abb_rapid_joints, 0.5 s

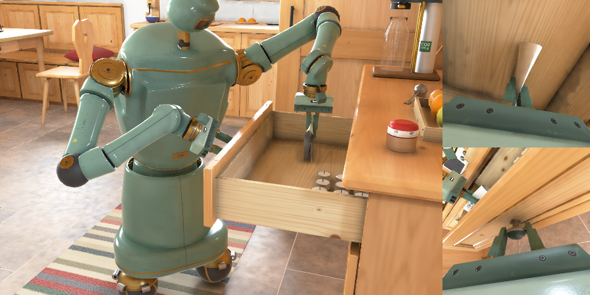R joints 69 32 -58 138 -158 70 34, 495 39 49, 35 81 -47, 66 -57 -49, 38. L joints -4 128 28 124 136 -78 -149, 511 295 68, 0 0 -100, -62 -78 0, 6. Torso joints 46. Camera 1547 -536 503, -84 42 -35, 45 89 1
T_ROB_R: MoveAbsJ [68.6,32.3,-58.0,137.6,-158.3,69.8,34.3], vmax, fine, tool0;
T_ROB_R: g_MoveTo 38.1;
T_ROB_L: MoveAbsJ [-3.5,128.4,28.3,123.7,135.8,-77.6,-148.6], vmax, fine, tool0;
T_ROB_L: g_MoveTo 5.6;
Set_torso [45.6];

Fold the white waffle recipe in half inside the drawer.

T_ROB_R: MoveAbsJ [68.5,32.4,-57.7,137.8,-158.3,69.7,34.6], vmax, fine, tool0;
T_ROB_R: g_MoveTo 28.1;
T_ROB_L: MoveAbsJ [-3.6,128.4,28.3,123.8,135.7,-77.5,-148.6], vmax, fine, tool0;
T_ROB_L: g_MoveTo 0.7;
